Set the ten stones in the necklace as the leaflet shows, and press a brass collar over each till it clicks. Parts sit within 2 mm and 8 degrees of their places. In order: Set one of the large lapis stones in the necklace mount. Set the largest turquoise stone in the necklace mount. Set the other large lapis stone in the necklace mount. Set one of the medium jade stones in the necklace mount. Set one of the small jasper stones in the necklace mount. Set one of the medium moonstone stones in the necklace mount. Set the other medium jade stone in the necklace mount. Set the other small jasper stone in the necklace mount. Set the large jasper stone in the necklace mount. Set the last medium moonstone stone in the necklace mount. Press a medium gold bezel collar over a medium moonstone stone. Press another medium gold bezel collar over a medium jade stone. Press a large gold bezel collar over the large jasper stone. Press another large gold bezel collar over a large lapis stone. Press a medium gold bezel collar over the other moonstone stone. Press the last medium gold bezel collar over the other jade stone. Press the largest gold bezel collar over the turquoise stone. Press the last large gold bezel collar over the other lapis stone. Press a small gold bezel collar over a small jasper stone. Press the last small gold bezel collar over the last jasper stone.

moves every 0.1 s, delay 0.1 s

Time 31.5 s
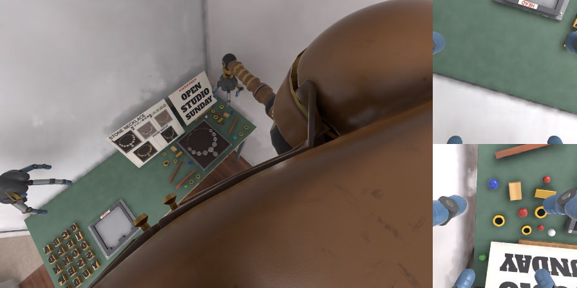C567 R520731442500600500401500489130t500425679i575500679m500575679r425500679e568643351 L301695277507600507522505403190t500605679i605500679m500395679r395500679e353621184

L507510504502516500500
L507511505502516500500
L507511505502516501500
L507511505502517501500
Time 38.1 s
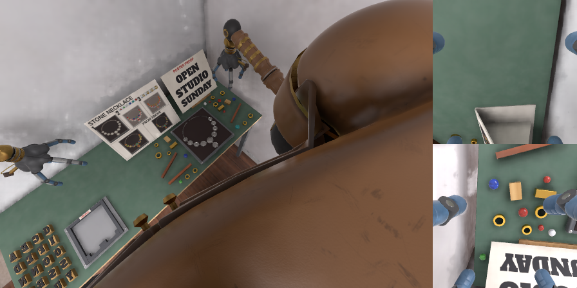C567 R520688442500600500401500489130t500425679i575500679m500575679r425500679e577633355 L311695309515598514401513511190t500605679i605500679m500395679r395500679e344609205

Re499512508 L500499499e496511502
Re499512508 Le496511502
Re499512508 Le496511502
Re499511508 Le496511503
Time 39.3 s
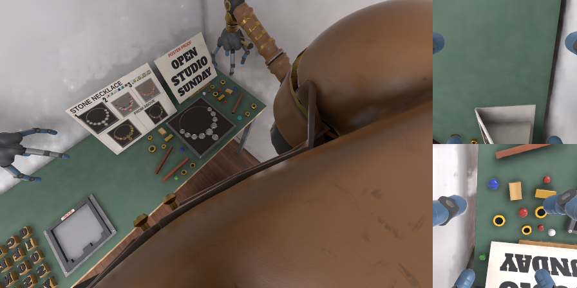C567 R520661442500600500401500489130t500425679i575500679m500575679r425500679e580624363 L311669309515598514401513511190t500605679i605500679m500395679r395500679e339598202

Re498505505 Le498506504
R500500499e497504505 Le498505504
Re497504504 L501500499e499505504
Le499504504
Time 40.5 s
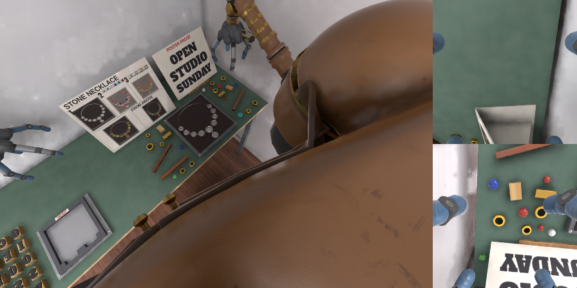C567 R520654442500600500401500489130t500425679i575500679m500575679r425500679e580621365 L311662309515598514401513511190t500605679i605500679m500395679r395500679e338595201

R477491504500511500500t500512500i488500500m500488500r512500500e492477518 L500500499
R473488505500515500500t500512500i488500500m500488500r512500500e490473520
R473486505500517500500t500512500i488500500m500488500r512500500e488474518
R475486504500517501500t500512500i488500500m500488500r512500500e487477516
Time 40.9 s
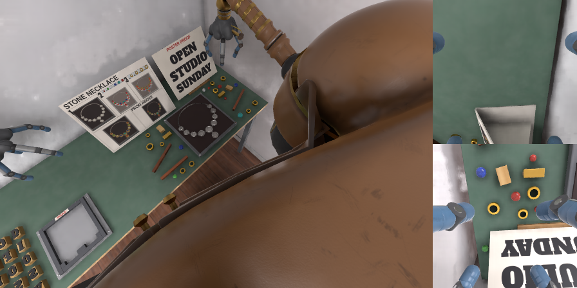C567 R509650445500600500400500510104t500439679i563500679m500563679r437500679e578612371 L310662309515598514401513511190t500605679i605500679m500395679r395500679e338595201

R478487503500516501500t500512500i488500500m500488500r512500500e487479514
R480488503500516501500t500511500i488500500m500488500r512500500e487480513
R481488503500517501500t500507498i489500497m500489497r511500497e488479512
R481488503501517501500t500502500i498500500m500498500r502500500e488479512
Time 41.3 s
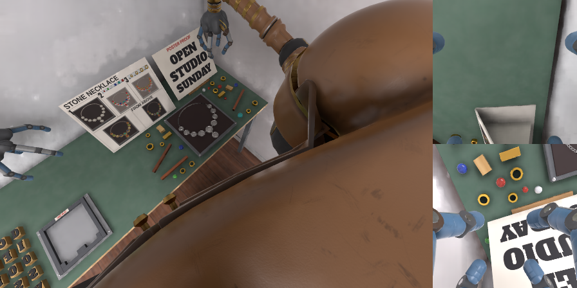C567 R499645447500600499407500536075t500454679i548500679m500548679r452500679e573602378 L311662309515598514401513511190t500605679i605500679m500395679r395500679e338595201

R481488503501517500500t500502500i498500500m500498500r502500500e487479511
R481489502500517500500t500512496i484500495m500484495r516500495e486479510
R482489502500517501500t500501500i499500500m500499500r501500500e486478510
R482490503500516501500t500497501e486478509
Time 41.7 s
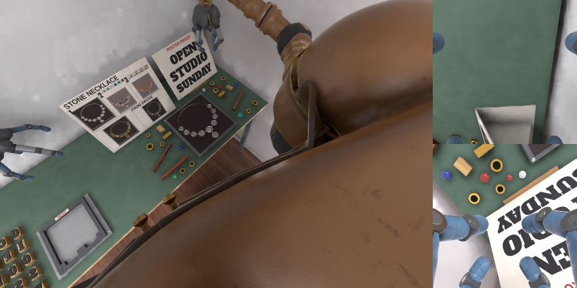C567 R490640449500600500420500560056t500462676i538500676m500538676r462500676e569593382 L311662309515598514401513511190t500605679i605500679m500395679r395500679e338595201

R482489503500516501500i508500503m500508503r492500503e483480509
R482489503500517501500e481486507
R482490503501517501500e479492506
R481491503501517500500e477494505
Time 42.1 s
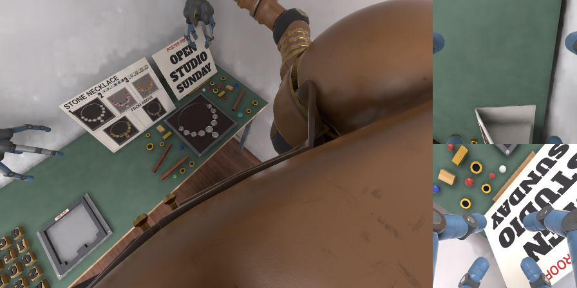C567 R481636451500600500438500579069t500456678i544500679m500544679r456500679e563585386 L311662309515598514401513511190t500605679i605500679m500395679r395500679e338595201

R481491504500517500500
R480491504500516500500
R479492504500516500500
R478493505501517500500
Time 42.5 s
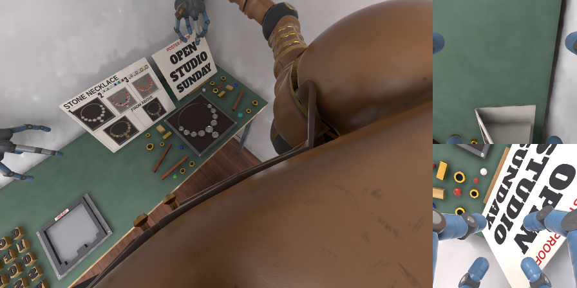C567 R472632453500600500461500592069t500456678i545500679m500545679r455500679e554582388 L311662309515598514401513511190t500605679i605500679m500395679r395500679e338595201

R477494506501517500500
R475497507501517501500
R472500509501516501500
R472502510501515500500e460489499
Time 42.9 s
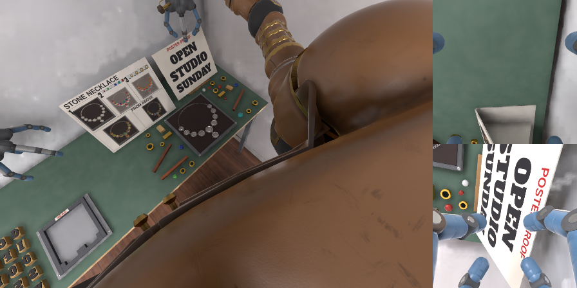C567 R461630457499600500487500599069t500456678i545500679m500545679r455500679e541579389 L311662309515598514401513511190t500605679i605500679m500395679r395500679e338595201

R478503507501511500500
R486502505501506500500
R494500502501503501500
hold
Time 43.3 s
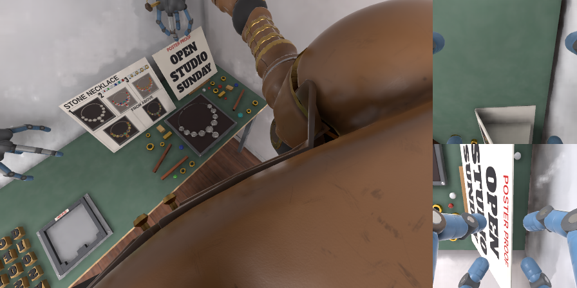C567 R452632460500600500502500600069t500456678i545500679m500545679r455500679e529576388 L311662309515598514402513511190t500605679i605500679m500395679r395500679e339595201

hold
R502500499
R501502499
R501510499t500503500i495500499m500495499r505500499
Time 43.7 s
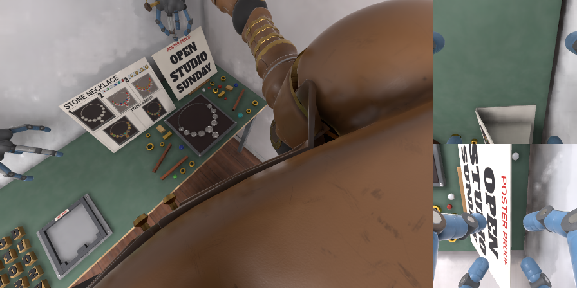C567 R452632460499600501502499600069t500456678i545500679m500545679r455500679e528576389 L311662309515598514401513511190t500605679i605500679m500395679r395500679e338595201

R501518499500499499500t500501500i498500500m500498500r502500500
R502522499t500501500i497500500m500497500r503500500
R502523499500500500500t500504499i494500498m500494498r506500498
R503522498t500504500i497500500m500497500r503500500
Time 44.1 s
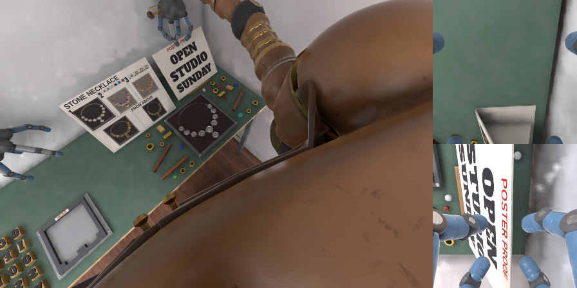C567 R452639460500600500501500600065t500457678i542500678m500542678r458500678e528580388 L311662309515598514402513511190t500605679i605500679m500395679r395500679e338595201

R504518498t500502500i498500500m500498500r502500500
R504514498t500500501i501500502m500501502r499500502
R503509498t500501501i500500501m500500501r500500501
R502504498t500503499i496500499m500496499r504500499
